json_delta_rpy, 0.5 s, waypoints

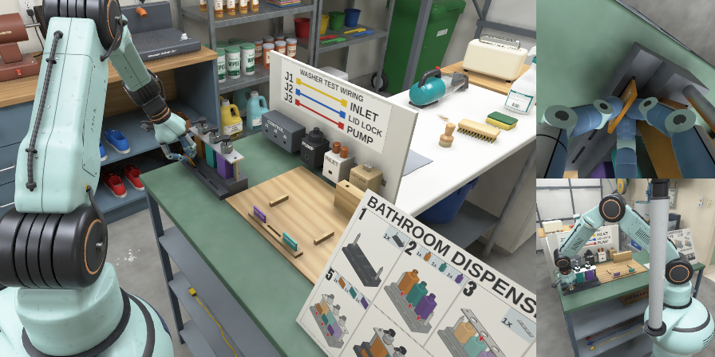R 489 312 53, 34 -16 -93, 91 -20 36, 2, tips 0 -12 146, 6 4 147, -7 5 146. Base. Camera -121 -491 679, 63 51 -59, 63 -78 1

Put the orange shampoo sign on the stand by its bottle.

{"arm": {"position": {"x": 2.7, "y": 2.1, "z": -6.7}, "rotation": {"roll": 1.1, "pitch": -0.1, "yaw": 0.0}, "grip": 0.00, "thumb": {"thumb_x": 0.0, "thumb_y": 5.0, "thumb_z": -2.1}, "index": {"index_x": -4.5, "index_y": -3.2, "index_z": -2.4}, "middle": {"middle_x": 4.9, "middle_y": -3.1, "middle_z": -2.9}}, "base": {"forward": 0.0, "left": -0.2, "turn_left": 0.0}}
